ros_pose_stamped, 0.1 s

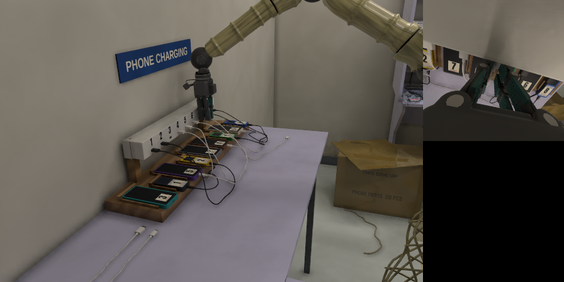R 834 -531 955, -2 1 -100, -47 -88 0, 15. Base. Camera 901 799 1356, -6 -93 -36, -100 8 -5
pose: {position: {x: 0.8338, y: -0.5314, z: 0.9546}, orientation: {x: -0.971, y: 0.240, z: 0.009, w: 0.003}}
gripper: {position: 0.0149}
base: {forward: 0.0000, left: 0.0000, turn_left: 0.000}

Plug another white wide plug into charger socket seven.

pose: {position: {x: 0.8414, y: -0.5355, z: 0.9542}, orientation: {x: -0.971, y: 0.241, z: 0.001, w: 0.001}}
gripper: {position: 0.0001}
base: {forward: 0.0002, left: 0.0000, turn_left: 0.000}
